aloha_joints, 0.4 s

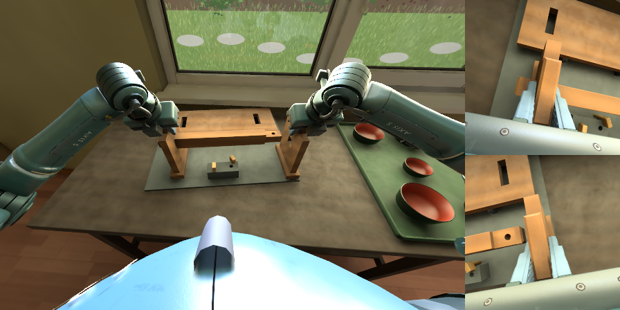R joints 64 53 -57 121 -123 92 57, 489 -224 153, 49 0 -87, 1 -100 0, 20. L joints 59 36 -50 114 -133 101 58, 514 152 156, 50 -4 -86, 1 -100 5, 20. Torso joints 280. Base. Camera 109 -6 477, 68 -5 -73, -7 -100 0
[1.034, 0.624, -0.878, 1.993, -2.322, 1.755, 1.010, 0.18, 1.115, 0.930, -0.997, 2.107, -2.155, 1.607, 0.994, 0.18, 0.280, 0.000, 0.000, 0.000]

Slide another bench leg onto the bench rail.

[1.030, 0.629, -0.868, 2.002, -2.316, 1.748, 1.015, 0.00, 1.143, 0.863, -1.004, 2.028, -2.170, 1.609, 0.973, 0.00, 0.281, 0.000, 0.000, 0.000]
